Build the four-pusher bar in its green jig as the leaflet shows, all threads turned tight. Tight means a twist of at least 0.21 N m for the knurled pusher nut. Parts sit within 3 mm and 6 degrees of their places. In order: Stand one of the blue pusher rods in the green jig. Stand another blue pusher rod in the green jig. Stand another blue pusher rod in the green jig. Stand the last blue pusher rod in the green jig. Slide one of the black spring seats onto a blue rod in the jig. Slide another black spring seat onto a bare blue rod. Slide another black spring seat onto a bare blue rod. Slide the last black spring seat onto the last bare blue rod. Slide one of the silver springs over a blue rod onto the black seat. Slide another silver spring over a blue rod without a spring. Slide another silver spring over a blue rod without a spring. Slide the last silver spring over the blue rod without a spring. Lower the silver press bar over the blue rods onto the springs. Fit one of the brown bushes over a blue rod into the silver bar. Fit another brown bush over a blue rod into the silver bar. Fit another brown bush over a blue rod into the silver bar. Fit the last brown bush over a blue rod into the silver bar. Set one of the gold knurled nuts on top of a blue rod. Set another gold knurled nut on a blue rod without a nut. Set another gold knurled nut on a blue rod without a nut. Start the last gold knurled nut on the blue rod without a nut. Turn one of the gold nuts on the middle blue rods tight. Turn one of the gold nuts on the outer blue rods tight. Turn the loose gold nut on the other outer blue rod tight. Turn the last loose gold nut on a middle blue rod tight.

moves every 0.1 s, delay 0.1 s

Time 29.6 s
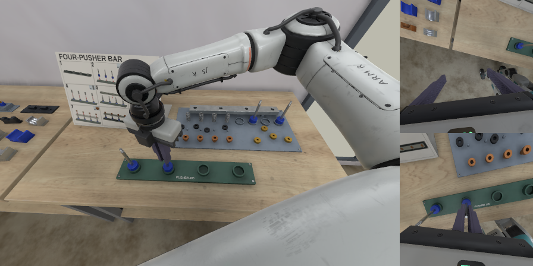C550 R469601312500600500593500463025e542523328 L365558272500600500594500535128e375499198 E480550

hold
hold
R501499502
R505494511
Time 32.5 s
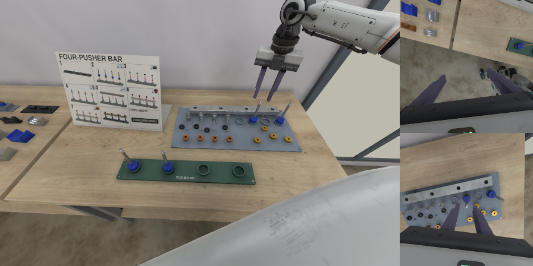C550 R557586373500600500593500463040e602525313 L365558272500600500594500535128e375499198 E480550

R500512500
R500524500
R501530500
R500529500
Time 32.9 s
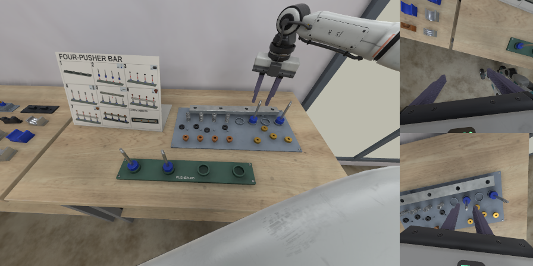C550 R557594373500600500593500463040e602528313 L365558272500600500594500535128e375499198 E480550

R500523500
R500516500
R500509499e500499500
hold
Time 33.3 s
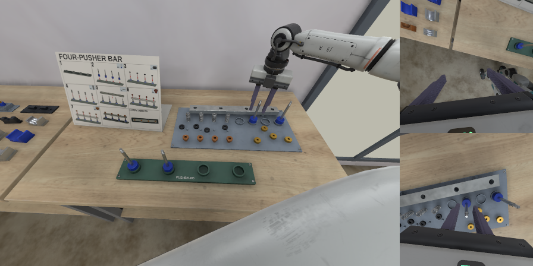C550 R557602373500600500593500463040e603529313 L365558272500600500594500535128e375499198 E480550

hold
hold
R500500500500500500460
hold
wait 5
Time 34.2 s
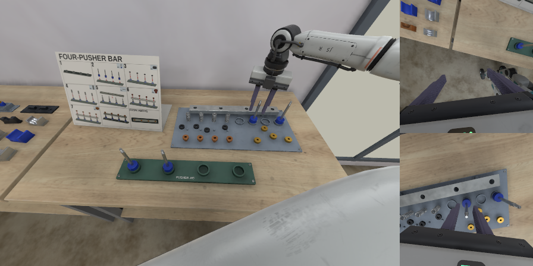C550 R557602373500600500593500463037e603529313 L365558272500600500594500535128e375499198 E480550

hold
hold
hold
R500498500
R500487501
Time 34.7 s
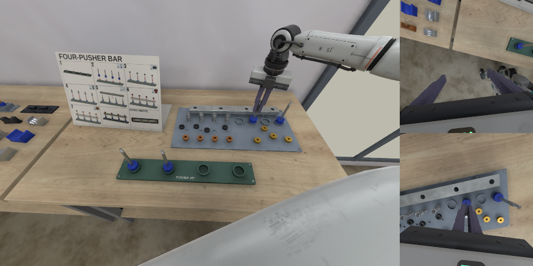C550 R557602373500600500593500463009e603529313 L365558272500600500594500535128e375499198 E480550

R499477500
R494477494
R487482486
R477488475
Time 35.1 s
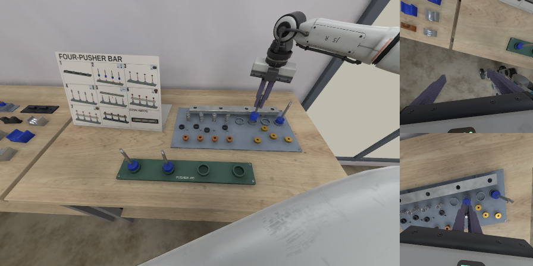C550 R554593370500600500593500463009e603526313 L365558272500600500594500535128e375499198 E480550

R467494465
R461499459
R458501456e494495504
R457503455
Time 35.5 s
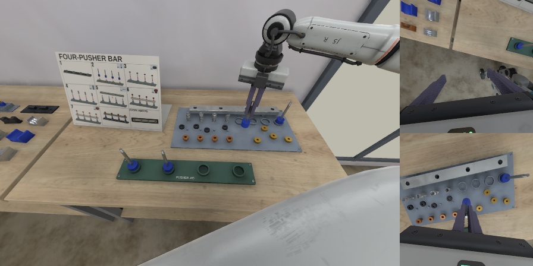C550 R538592353501600501593500463009e602525313 L365558272500600500594500535128e375499198 E480550

R456503454
R456504453
R456504454
R457503454e467493517
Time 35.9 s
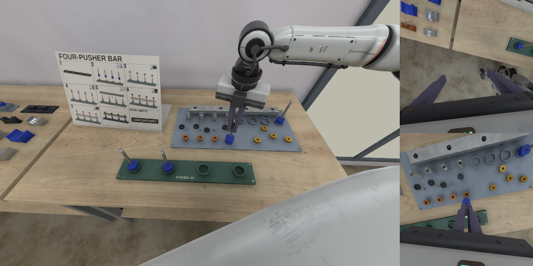C550 R519593332501600501593500463009e593523319 L365558272500600500594500535128e375499198 E480550

R458503456e465490516
R463503461
R470503468
R478501477
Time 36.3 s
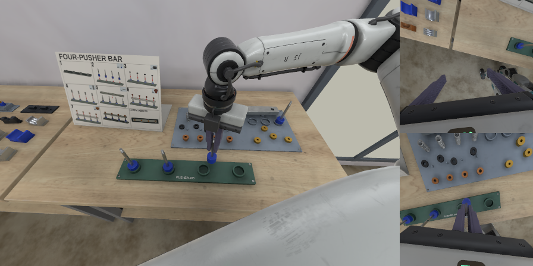C550 R503595315501600501593500463009e577520325 L365558272500600500594500535128e375499198 E480550

R486501485
R493500493
hold
hold
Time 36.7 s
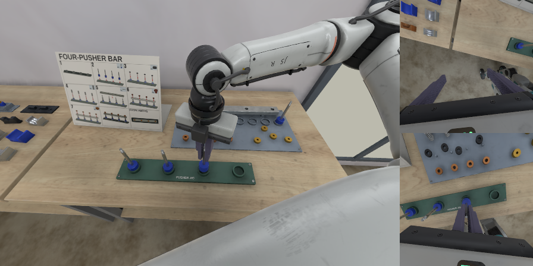C550 R500595311500600500593500463009e573520326 L365558272500600500594500535128e375499198 E480550

hold
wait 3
R500502500
R500504500
R500507500
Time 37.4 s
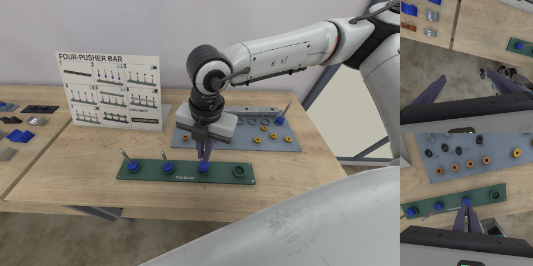C550 R500595311500600500593500463009e573521326 L365558272500600500594500535128e375499198 E480550

R500509500
R500510500
R500509500
R500507500
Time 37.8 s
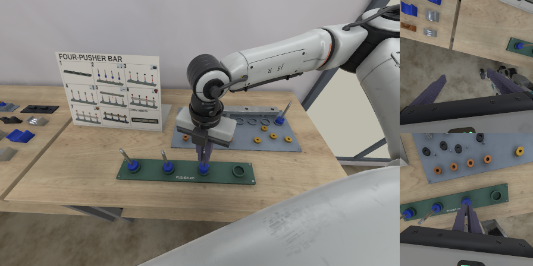C550 R500599311500600500593500463009e572523327 L365558272500600500594500535128e375499198 E480550

R500504500
hold
hold
R500500500500500500531
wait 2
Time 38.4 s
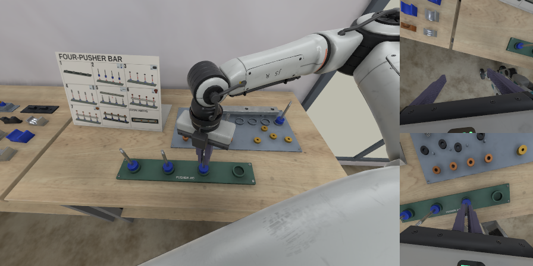C550 R500601311500600500593500463009e572523327 L365558272500600500594500535128e375499198 E480550

hold
hold
hold
R500500502
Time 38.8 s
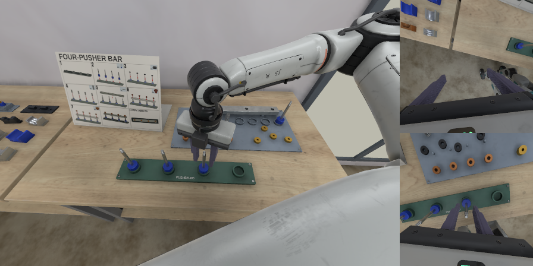C550 R500601311500600500593500463040e572523327 L365558272500600500594500535128e375499198 E480550

R504495510
R511490521
R522489528
R533490532e535498487
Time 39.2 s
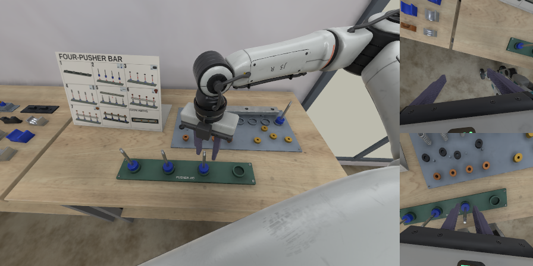C550 R505598319500600500593500463040e579523325 L365558272500600500594499535128e375499198 E480550

R542491533e542498482
R548492532
R551493532
R551494531
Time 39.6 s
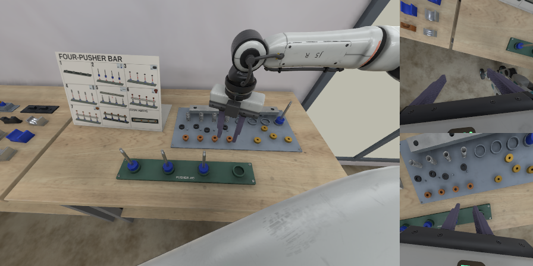C550 R525594334499600500593500463040e598524316 L365558272500600500594499535128e375499198 E480550

R551494531
R551493531
R551493531
R551493531e517502483
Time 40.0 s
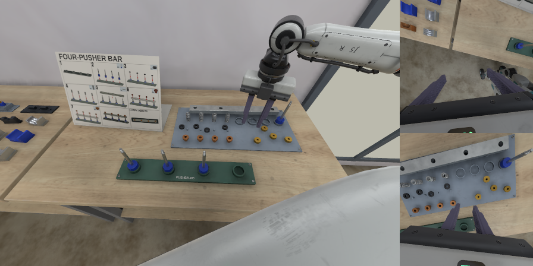C550 R547591348499600500593501463040e610527306 L365558272500600500594499535128e375499198 E480550

R551493531e513501486
R551493531e509499489
R550493531
R548493530
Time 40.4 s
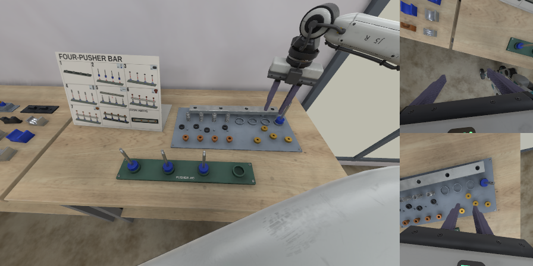C550 R570587361499600499593501463040e615527301 L365558272500600500594500535128e375499198 E480550

R541494525
R533496521
R523497516
R515498510
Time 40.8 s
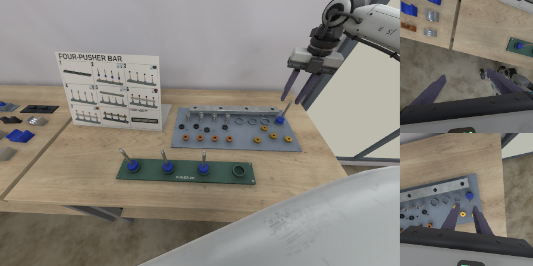C550 R585586371499600499593500463040e614527302 L365558272500600500594500535128e375499198 E480550

R508499505
hold
hold
hold
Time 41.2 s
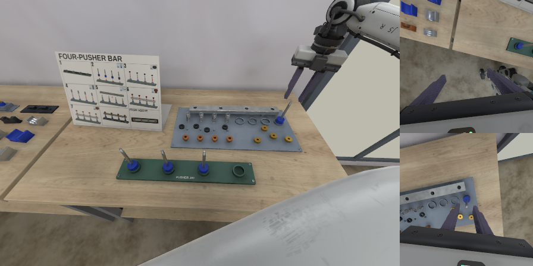C550 R587585372500600500593500463040e614527302 L365558272500600500594500535128e375499198 E480550

hold
R500512500
R501524500
R501530500
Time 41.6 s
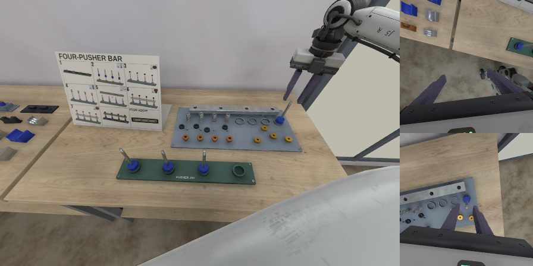C550 R587591372500600500593500463040e614529302 L365558272500600500594500535128e375499198 E480550

R500529500
R499523500
R500516500
R500508500
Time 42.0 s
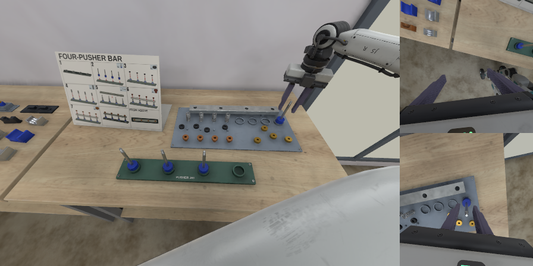C550 R587601372500600500593500463040e615531302 L365558272500600500594500535128e375499198 E480550

hold
hold
hold
hold
R500500500500500500460
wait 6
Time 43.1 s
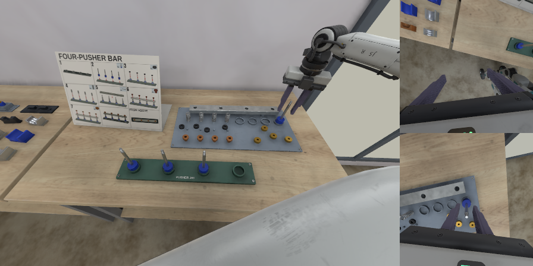C550 R587601372500600500593500463040e615531302 L365558272500600500594500535128e375499198 E480550

hold
hold
hold
R500493500
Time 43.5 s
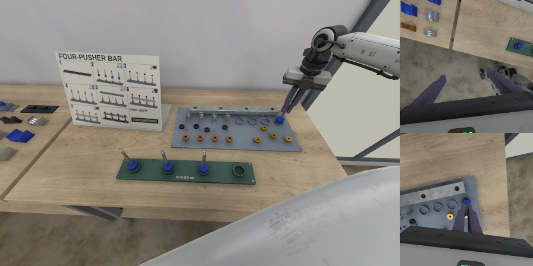C550 R587601372500600500593500463009e615531302 L365558272500600500594500535128e375499198 E480550

R500482500
R497476497
R492479491
R483486481
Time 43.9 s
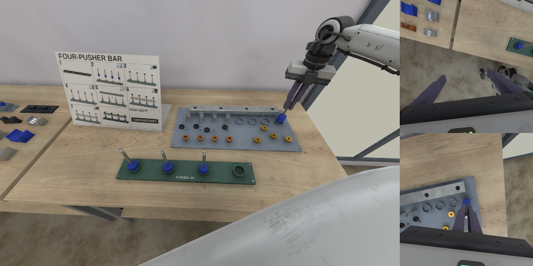C550 R586594371500600500593500463009e615530301 L365558272500600500594500535128e375499198 E480550

R472492470
R463496462e508499489
R460500457e506498491
R458502455
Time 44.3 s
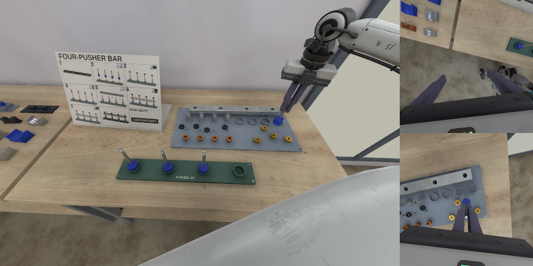C550 R573591357501600501593500463009e619530296 L365558272500600500594500535128e375499198 E480550

R457503454
R456504454
R456504453
R456504453
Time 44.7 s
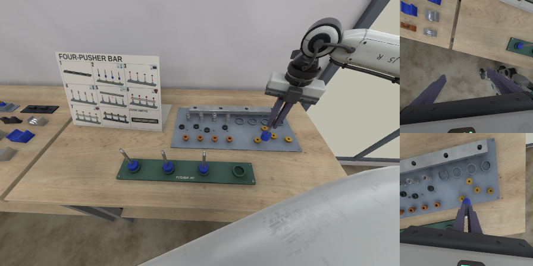C550 R555593337501600501593500463009e618530298 L365558272500600500594500535128e375499198 E480550

R457504454
R460503458e482489521
R466503464
R473502472
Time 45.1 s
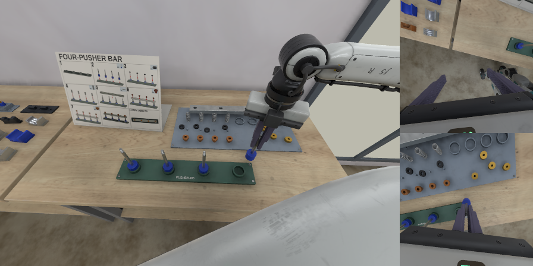C550 R537594317501600501593500463009e610526306 L365558272500600500594500535128e375499198 E480550

R481502480
R489501489
R496500496
hold
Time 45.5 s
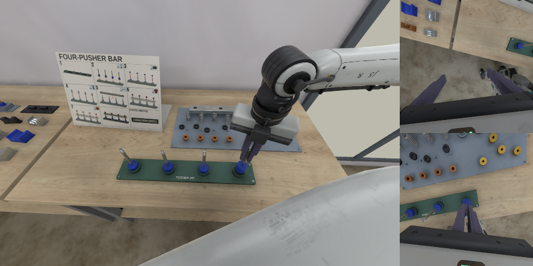C550 R531595310500600500593500463009e605525310 L365558272500600500594500535128e375499198 E480550

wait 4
R500500500
hold
hold
R500502500
R499504500
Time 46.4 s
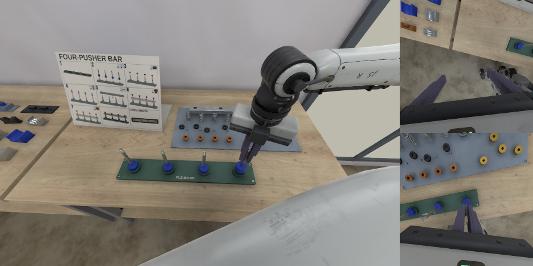C550 R530595310500600500593500463009e606525310 L365558272500600500594500535128e375499198 E480550

R499507500
R500509500
R500509500
R500509500
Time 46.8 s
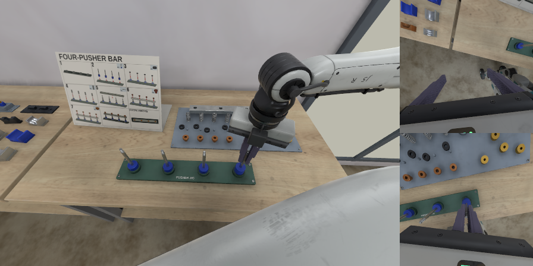C550 R530598310500600500593500463009e605526311 L365558272500600500594500535128e375499198 E480550

R500507500
R500504500
hold
hold
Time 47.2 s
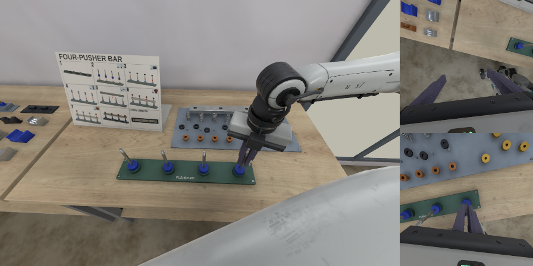C550 R530601310500600500593500463009e605527311 L365558272500600500594500535128e375499198 E480550

R500501500500500500529
hold
hold
hold
hold
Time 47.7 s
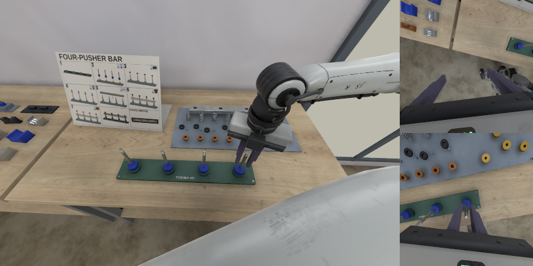C550 R530601310500600500593500463038e605527311 L365558272500600500594500535128e375499198 E480550

hold
R502497505
R506492515
R503491525500498500500
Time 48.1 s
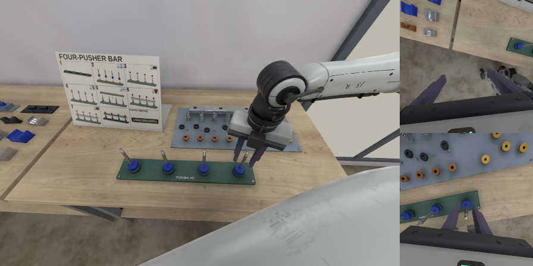C550 R531600313500600500593500463038e606527310 L365558272500600500594500535128e375499198 E480550

R492496530500494500500
R477502535500489500500e476493519
R463506538500484500500e462494527
R455508540501482500500
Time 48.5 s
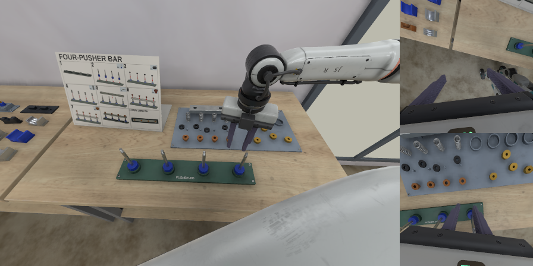C550 R522600328500600499598500478038e596525317 L365558272500600500594500535128e375499198 E480550

R451510539501481500500
R450510538501481500500
R450510538501481501500
R451511538501481501500
